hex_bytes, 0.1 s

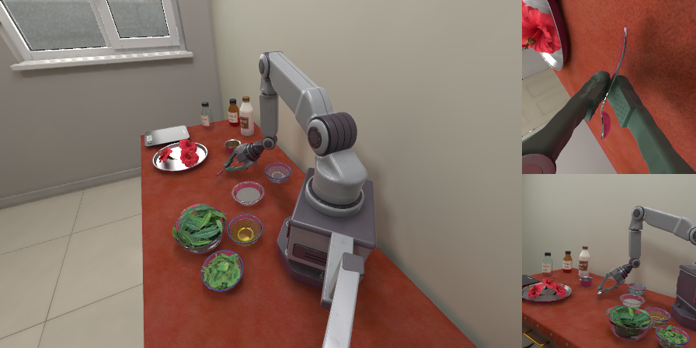R -132 516 695, -75 64 16, 47 69 -54, 1. Camera 1318, 0 62 78, 100 0 0

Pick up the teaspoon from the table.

7D380982C81583176AFFF
